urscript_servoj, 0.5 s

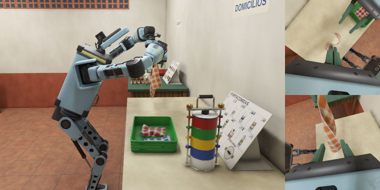R joints 125 35 -75 89 122 -72 -32, 533 -53 364, 1 71 -71, 100 -3 -1, 50. L joints 149 26 -89 81 119 -86 -5, 527 66 431, 16 -34 -93, -90 -43 0, 2. Torso joints 413. Base. Camera 264 -1730 580, 9 96 -25, 100 -9 0
servoj([2.1900, 0.6141, -1.3086, 1.5457, 2.1250, -1.2600, -0.5537]) # right
rq_move(138) # right
servoj([2.5922, 0.4528, -1.5594, 1.4111, 2.0810, -1.5087, -0.0815]) # left
rq_move(251) # left
set_torso([0.413])
set_base([0.000, 0.000, 0.0000])

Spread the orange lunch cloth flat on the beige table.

servoj([2.1717, 0.7074, -1.3094, 1.6838, 2.0858, -1.1792, -0.4655]) # right
rq_move(115) # right
servoj([2.5919, 0.4531, -1.5588, 1.4114, 2.0815, -1.5086, -0.0825]) # left
rq_move(255) # left
